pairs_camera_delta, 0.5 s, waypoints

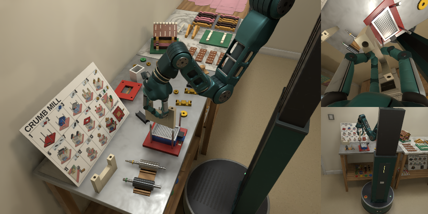R -4 26 874, 5 76 64, 100 -7 0, 10, tips 0 -7 149, 22 13 152, -5 3 151. Base. Camera 1700, 0 -72 -69

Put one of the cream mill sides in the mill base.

position x=+6 y=+13 z=+12 rotation rx=-0.5 ry=-5.4 rz=-5.3 grip=-10 thumb thumb_x=+0 thumb_y=+9 thumb_z=-6 index index_x=-22 index_y=-13 index_z=-12 middle middle_x=+17 middle_y=-9 middle_z=-12
